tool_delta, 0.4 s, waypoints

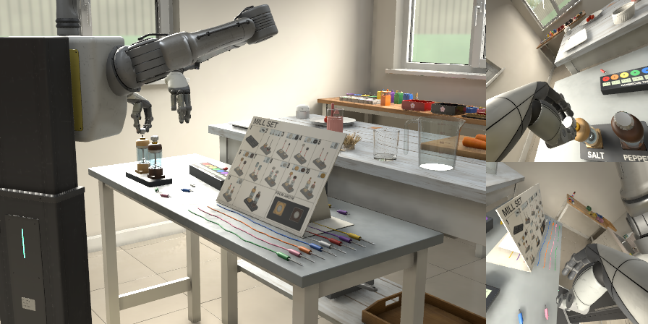R -195 267 1885, 0 100 0, 25 0 -97, 38, tips 14 23 134, 25 78 135, 7 78 135, -11 43 71. L -372 345 2139, 0 100 -1, -49 -1 -87, 20, tips 15 -32 134, 25 -68 135, 7 -69 135, -11 -47 60. Base. Camera 529, 0 22 98, 100 0 0

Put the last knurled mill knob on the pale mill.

R499500500500500500501t500499500i500500500r500501500 L499500510500500500485t500483495i499509497m500507497r500500500 B500500500
